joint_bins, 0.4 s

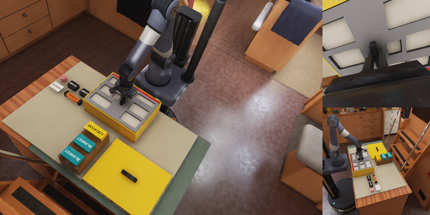R joints 9 19 120 0 40 -9, 346 -42 143, 0 0 -100, 0 -100 0, 16. Torso joints 553. Base. Camera 985 354 1191, -56 -16 -81, -52 83 19

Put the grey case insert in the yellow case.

128 134 130 128 120 128 19 128 128 128 128
